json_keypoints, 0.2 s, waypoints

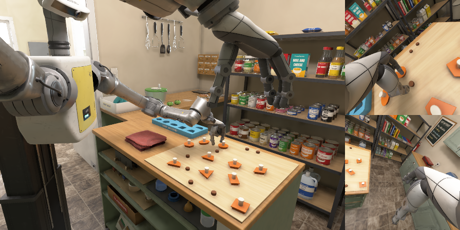R 532 -417 436, 0 0 -100, 100 0 0, 104, tips 9 -10 133, 25 112 135, 7 113 135, -11 113 131. L 707 203 71, 4 2 -100, -89 -45 -4, 22, tips 14 -24 134, 16 -78 135, 7 -47 80, -11 -44 71. Base. Camera 363 -772 515, 10 95 -28, 99 -10 0
{"right": {"points": [532.8, -416.9, 555.5, 470.6, -416.7, 435.7, 594.3, -416.6, 435.3], "thumb": [8.8, -10.0, 133.1], "index": [24.9, 112.2, 134.9], "middle": [6.5, 112.7, 135.3], "ring": [-11.4, 113.1, 131.3]}, "left": {"points": [702.4, 200.4, 191.2, 688.1, 193.8, 70.3, 725.9, 212.7, 72.2], "thumb": [14.2, -24.0, 134.1], "index": [16.5, -77.9, 135.0], "middle": [6.9, -47.2, 80.1], "ring": [-11.0, -43.6, 71.3]}, "base": [0.0, 0.0, 0.000]}

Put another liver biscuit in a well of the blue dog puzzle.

{"right": {"points": [532.7, -416.8, 555.5, 470.6, -416.8, 435.6, 594.3, -416.6, 435.4]}, "left": {"points": [703.1, 200.6, 185.3, 689.2, 194.1, 64.5, 726.3, 212.7, 66.3], "thumb": [14.8, -25.5, 134.1], "index": [16.4, -77.0, 135.0], "middle": [6.9, -47.2, 79.9], "ring": [-11.0, -43.5, 70.7]}}
